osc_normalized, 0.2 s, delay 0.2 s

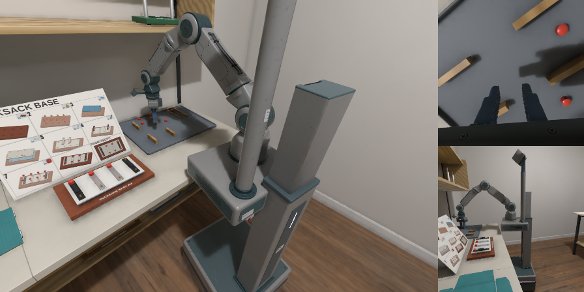R 590 181 76, -1 1 -100, 94 -34 -1, 31. Base. Camera -375 513 593, 64 -53 -56, -59 -80 8

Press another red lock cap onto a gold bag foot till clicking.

[0.171, -0.202, -0.025, 0.000, 0.000, 0.000, 0.44, 0.000, 0.000, 0.000]
